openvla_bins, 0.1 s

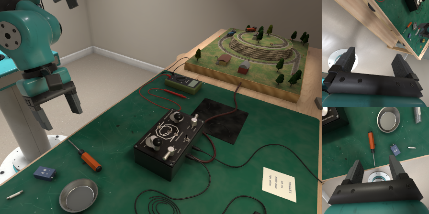R -232 21 502, 23 89 40, -63 45 -64, 66. L -358 -400 811, 35 92 17, -11 22 -97, 94. Camera 465, 4 -80 -60

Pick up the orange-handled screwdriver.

135 140 137 130 128 131 179 128 128 128 128 128 128 255
